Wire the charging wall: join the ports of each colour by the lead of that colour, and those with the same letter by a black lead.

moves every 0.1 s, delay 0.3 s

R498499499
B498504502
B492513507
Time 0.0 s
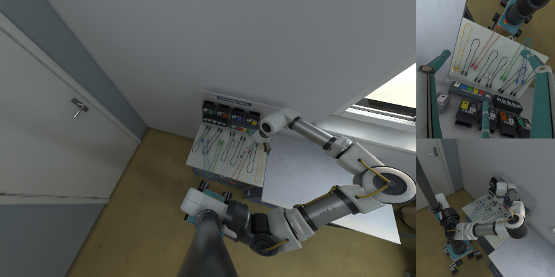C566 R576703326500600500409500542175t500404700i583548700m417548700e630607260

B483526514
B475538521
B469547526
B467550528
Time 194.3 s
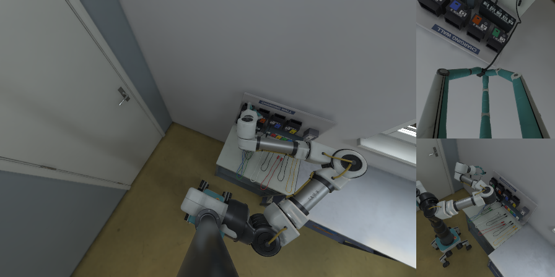C566 R572675374533559574409500541004t500483697i502503698m496502700e629626280

R495529479489499505500
R495529478489499505500
R494530478489499504500
R495530479488499504500e508509494
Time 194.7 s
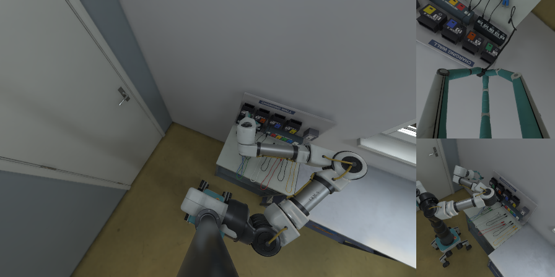C566 R570684367530567568409500540004t500483697i502503698m496502700e630629279

R495530479488499504500e508509494
R495530479489499505500e508511493
R495529480490499505500e508511493
R496525482491499504500
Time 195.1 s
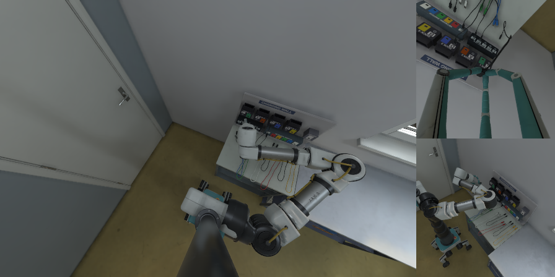C566 R568696359525577559408500539004t500483697i502503698m496502700e632633278

R496522485492499503500
R496517488493499502500
R497513490495499502500
R498507494
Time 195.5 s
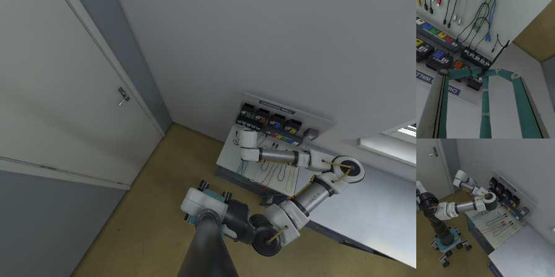C566 R567707351519585548407500538004t500483697i502503698m496502700e634637276

hold
hold
hold
hold
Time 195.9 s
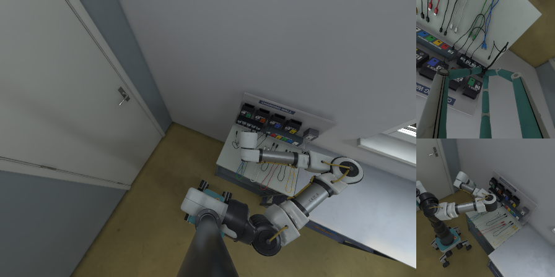C566 R566712348517588544407500537004t500483697i502503698m496502700e635638276

hold
R498508497
R497518495
R497530492501499499500
R497536491
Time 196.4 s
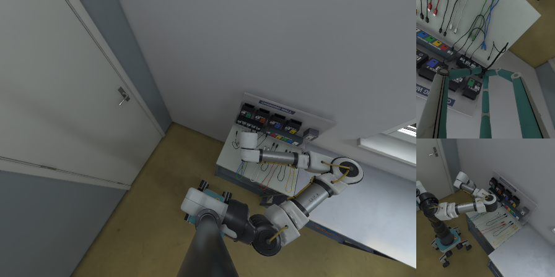C566 R566713347517588544407500537004t500483697i502503698m496502700e635639276

R497541490501499499500
R497542490501499500500e504529499
R497543492502499500500e502529499
R499543494502498499500
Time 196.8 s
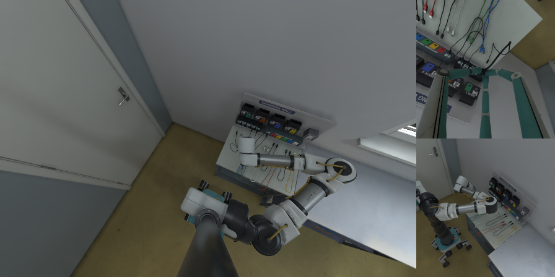C566 R566725345517588545407500536004t500483697i502503698m496502700e635647277

R501543499502498499500
R503542505502499499500
R506540512503499499500
R508537518503499499500
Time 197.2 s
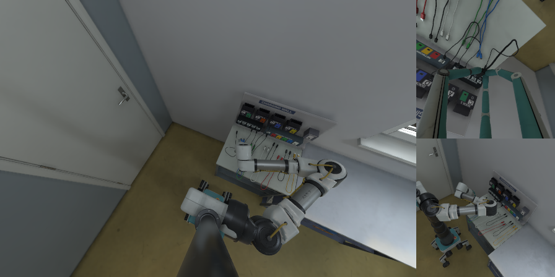C566 R565739343517587547406500534004t500483697i502503698m496502700e636656277

R510533524503499499500
R512529528504499499500e498514499
R513526530504499499500
R513524532504499499500
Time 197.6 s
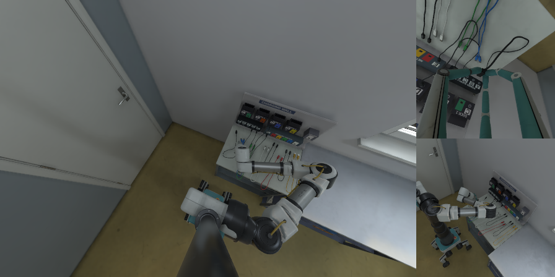C566 R568751347518585549406500534004t500483697i502503698m496502700e635664277

R513524532503499499500
R513524533504499499500
R513524532504499499500
R513523532504499499500
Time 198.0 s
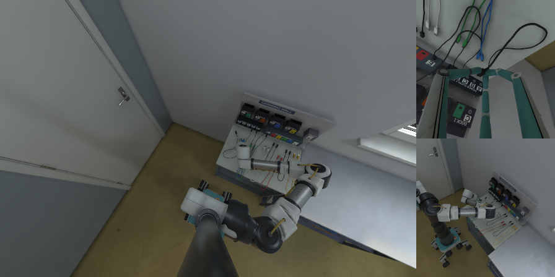C566 R573762360518583553405500533004t500483697i502503698m496502700e633670278

R513522530503499499500e493512505
R511520528503499499500e492509507
R509516522503499499500
R506511517
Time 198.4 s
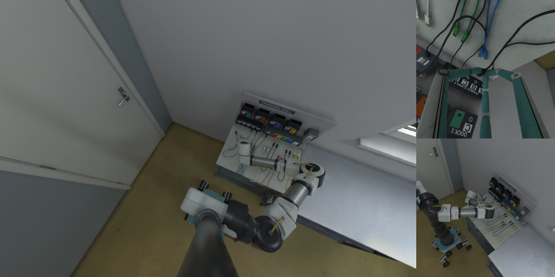C566 R578769370519581556405500532004t500483697i502503698m496502700e632674279

R503506510
hold
hold
hold
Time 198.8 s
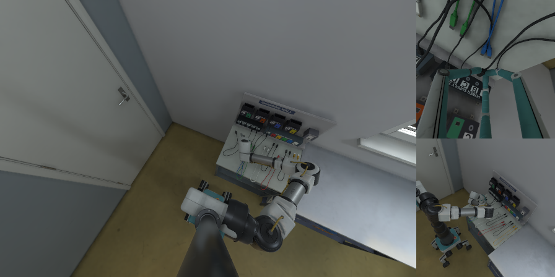C566 R581775378519579558405500531004t500483697i502503698m496502700e629678282

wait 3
R499498500
hold
hold
R500506511500502500500
R500514524499504500500
R500522538498506500500
R500526544498507500500
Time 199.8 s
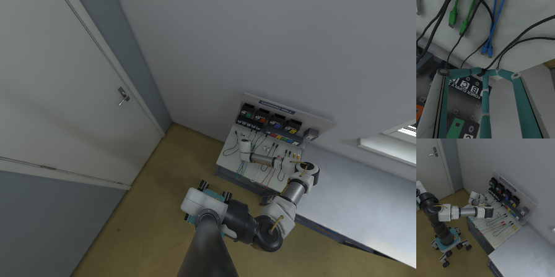C566 R581775378519579558405500531004t500483697i502503698m496502700e628678282

R500529540498506500500
R500530531499505501500t500534485i456473468m549472464e469518520
R500527519t500539482i451470462m553469458
R500522508t500543479i447468457m558467453
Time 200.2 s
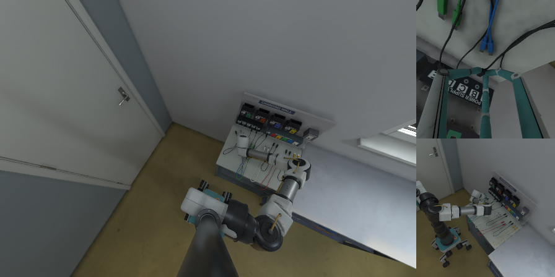C566 R582782389522580556407500536004t500483697i502503698m496502700e621682289

R500513502t500540481i450469461m555469456
Rt500532486i458473470m548473466
Rt500529489i462475474m545475470
hold
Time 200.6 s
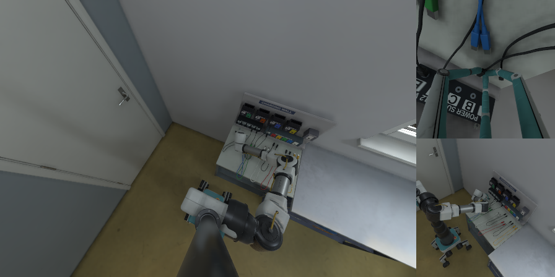C566 R583793397523581554409500540003t500484696i501503698m496502700e612689293

hold
R499499499t500492500i504500501m499501499
Rt500488500
Rt500487499
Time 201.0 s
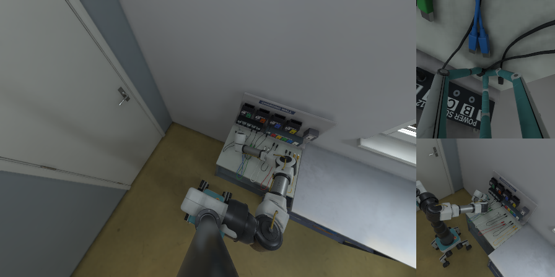C566 R583794397523581554408500540004t500483697i502503698m496502700e612689293

Rt500495500
Rt500505500i502501501
Rt500508501i503501502
Rt500506500i504501502
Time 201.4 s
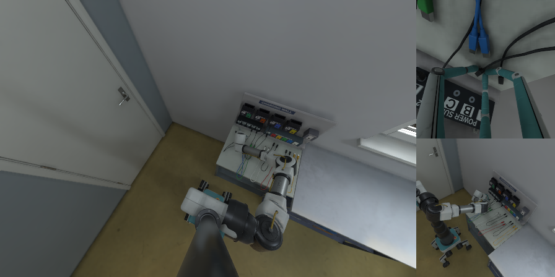C566 R583794397523581554408500540015t500470696i504503699m493503700e612689293

Rt500503500i505501503
Rt500503499i506502502
Rt500504499
Rt500505499i507502501
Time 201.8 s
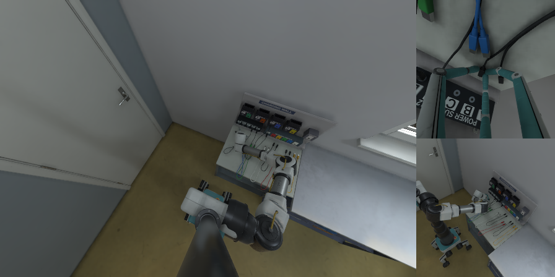C566 R583794397523581554408500540011t500477697i505503699m493504700e612689294

Ri507502501m502498499
Rt500503500i507502501
Rt500502501m503496499
Rt500501500i506501502m503495498
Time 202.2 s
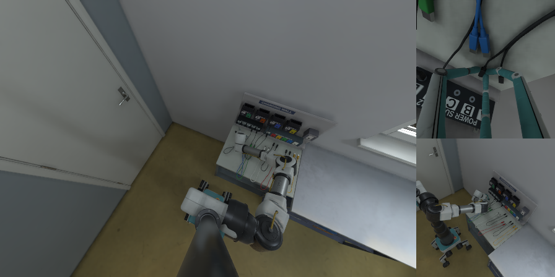C566 R583794397523581554408500540010t500480696i505503700m494504700e612689294

R498499499t500499500i506500503m503494498
Rt500499499i505500504m503493498
hold
hold
